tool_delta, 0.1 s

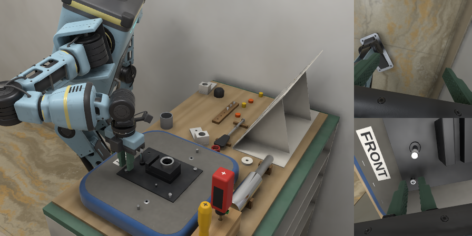R -153 708 850, -3 100 1, 82 3 -57, 19. L -322 1308 1672, -4 100 9, 56 -6 83, 110. Base. Camera 1648, 0 54 84, 100 0 0

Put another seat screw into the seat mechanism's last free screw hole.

R517508461500500501507 L500500500 B500500500
